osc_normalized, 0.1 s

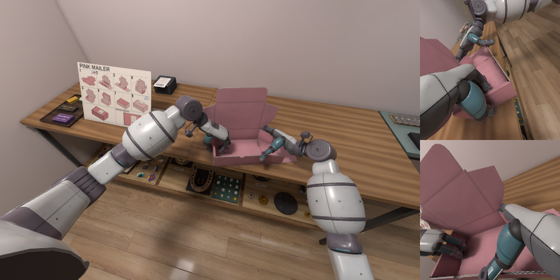R 682 -65 57, -19 86 -47, 98 12 -17, 119, tips 21 -44 130, 30 160 130, 6 161 131. L 630 111 30, -2 4 -100, -30 95 5, 25, tips 22 -35 152, 30 -80 154, 6 -82 153. Base. Head 14 49. Camera 163 20 636, 64 16 -75, 25 -97 0

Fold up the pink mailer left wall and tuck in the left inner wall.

[0.000, 0.000, 0.000, 0.000, 0.000, 0.000, -1.00, 0.000, 0.000, 0.000, 0.000, 0.000, 0.000, 0.000, 0.000, 0.000, -0.001, 0.005, 0.004, -0.012, -0.008, 0.002, 0.84, 0.000, -0.006, -0.002, 0.000, 0.000, 0.000, 0.000, 0.000, 0.000, 0.000, 0.000, 0.000, 0.000, 0.000]
